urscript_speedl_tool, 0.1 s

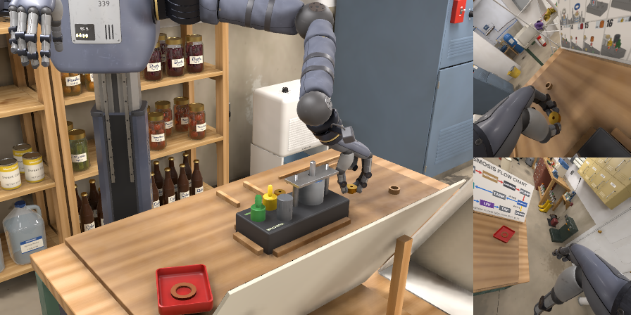R -339 221 990, 0 100 0, 4 0 -100, 96, tips 15 -12 123, 21 106 124, 4 106 125, -13 107 122, -28 104 102. L 265 555 1115, 0 100 0, -92 0 -40, 17, tips 15 -28 124, 25 -59 126, 6 -61 125, -10 -40 60, -21 -39 55. Base. Camera 1445, 0 40 92, 100 0 0

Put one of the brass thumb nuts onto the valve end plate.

speedl(in_tool([0.000, 0.000, 0.000, 0.00, 0.00, 0.00]), a=5) # right
rq_move(0) # right
set_thumb([0.000, 0.000, 0.000]) # right
set_index([0.000, 0.000, 0.000]) # right
set_middle([0.000, 0.000, 0.000]) # right
set_ring([0.000, 0.000, 0.000]) # right
set_little([0.000, 0.000, 0.000]) # right
speedl(in_tool([0.021, 0.093, -0.174, -0.02, 0.01, -1.09]), a=5) # left
rq_move(248) # left
set_thumb([0.000, 0.000, 0.000]) # left
set_index([0.000, 0.000, 0.000]) # left
set_middle([0.000, 0.000, 0.000]) # left
set_ring([0.000, -0.004, -0.009]) # left
set_little([-0.002, -0.006, -0.011]) # left
set_base([0.000, 0.000, 0.00])
